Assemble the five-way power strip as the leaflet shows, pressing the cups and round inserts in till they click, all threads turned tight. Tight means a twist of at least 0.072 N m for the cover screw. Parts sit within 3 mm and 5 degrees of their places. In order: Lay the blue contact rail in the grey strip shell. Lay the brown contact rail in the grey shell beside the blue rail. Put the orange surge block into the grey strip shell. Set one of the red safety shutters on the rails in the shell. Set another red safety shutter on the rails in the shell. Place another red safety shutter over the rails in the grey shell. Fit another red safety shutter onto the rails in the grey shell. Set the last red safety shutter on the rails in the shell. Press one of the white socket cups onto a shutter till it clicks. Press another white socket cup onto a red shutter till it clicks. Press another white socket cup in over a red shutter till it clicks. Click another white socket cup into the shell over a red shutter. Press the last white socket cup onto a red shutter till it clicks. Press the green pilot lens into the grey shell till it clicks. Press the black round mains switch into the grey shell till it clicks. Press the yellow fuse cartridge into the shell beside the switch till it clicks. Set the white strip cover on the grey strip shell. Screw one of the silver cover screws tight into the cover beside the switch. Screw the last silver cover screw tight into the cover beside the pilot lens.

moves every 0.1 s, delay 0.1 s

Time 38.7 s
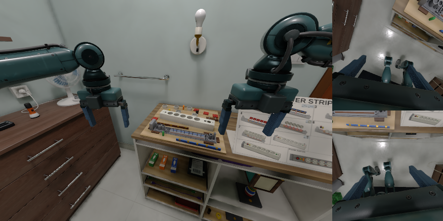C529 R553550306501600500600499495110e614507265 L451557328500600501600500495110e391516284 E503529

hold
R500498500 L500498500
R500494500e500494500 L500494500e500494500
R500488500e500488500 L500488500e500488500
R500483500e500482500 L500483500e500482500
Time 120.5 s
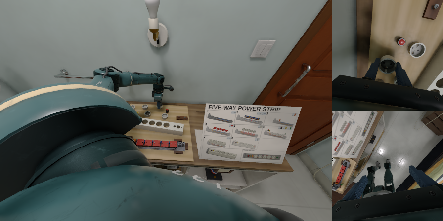C545 R594543248500600499568499427110e609501176 L489635398500600501490501401041e440554346 E547545

L508490446499499500500
L508493445
L508496444499499500500
L508497444
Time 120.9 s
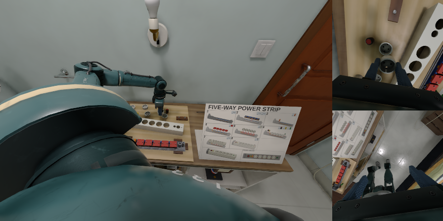C545 R594544249500600499568499427110e609501176 L492630375500600501491501400041e430548342 E547545

L508499445499499500500
L508500445
L508502446500499500500
L508503446500499500500
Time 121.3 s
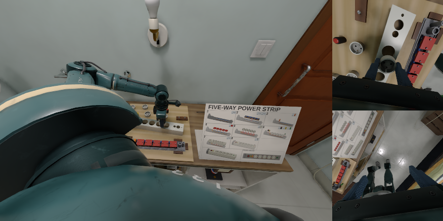C545 R594544248500600499568499427110e609501176 L495629351500600501492501400041e426547340 E547545

L507506449499499500500
L506508456499499500500
L504513472
L502516488
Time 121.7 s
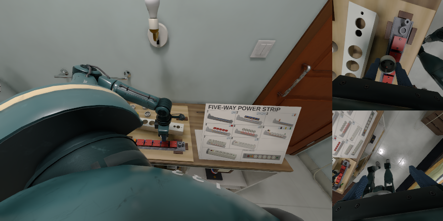C545 R594544248500600499568499427110e609501176 L498632330500600501494501400041e429551341 E547545

L501512497
Le502498502
hold
hold
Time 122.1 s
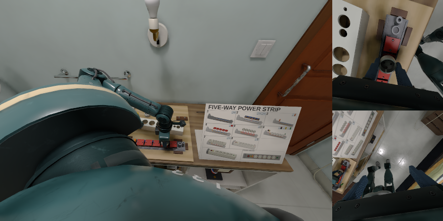C545 R594544248500600499568499427110e609501176 L499636327500600500494500400041e431553342 E547545

hold
L500502500
L500503500
L500504500
